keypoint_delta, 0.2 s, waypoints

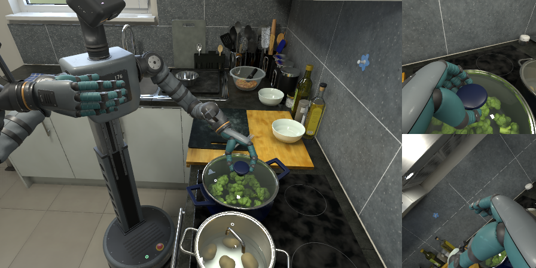R -212 227 514, 69 12 72, 73 -10 -68, 96, tips 15 -12 123, 21 106 124, 4 106 125, -13 107 122, -28 104 102. L 132 560 587, 1 78 -63, -98 14 16, 40, tips 15 -20 124, 21 -81 126, 4 -68 126, -12 -74 121, -27 -81 109. Camera 722, 0 59 81, 100 0 0

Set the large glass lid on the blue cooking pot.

R500500500 L501499501494501501503500499t500501500i500498500m500499500r500497500l500497500
